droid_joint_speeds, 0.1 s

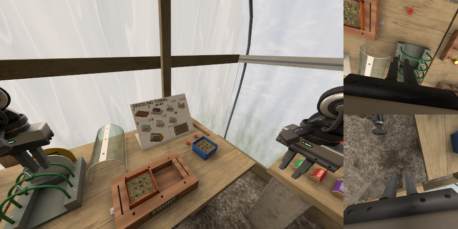R joints 33 108 -30 129 -75 84 -74, 280 -387 257, 0 1 -100, 97 22 0, 20. L joints 128 65 -124 108 -75 87 -122, 405 323 270, 0 0 -100, -34 94 0, 14. Torso joints 472. Base. Head -10 29. Camera 129 -15 557, 86 -15 -49, -17 -99 0

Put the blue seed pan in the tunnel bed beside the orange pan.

[-0.30, -0.36, 0.14, -0.37, -0.28, 0.07, 0.61, 0.82, 0.11, 0.25, 0.07, -0.19, -0.06, 0.30, -0.36, 0.88, 0.000, 0.000, 0.000, 0.00, 0.00, 0.00]
